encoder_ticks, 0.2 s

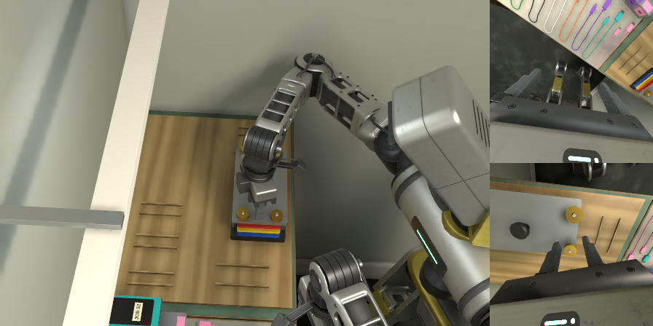R joints 57 77 -51 130 -91 100 52, 320 -304 947, -1 0 -100, 3 100 0, 41. L joints 109 30 -82 112 -68 99 -95, 347 75 1075, 0 0 -100, 0 -100 0, 110. Torso joints 387. Base. Camera 655 486 2103, -23 -60 -76, -95 31 4
2700,2928,1466,3529,1016,3184,2641,41,3285,2391,1114,3322,1272,3180,964,110,387,0,0,2048

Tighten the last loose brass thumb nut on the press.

2711,2913,1455,3499,1007,3189,2521,41,3285,2391,1114,3321,1272,3180,964,110,387,0,0,2048
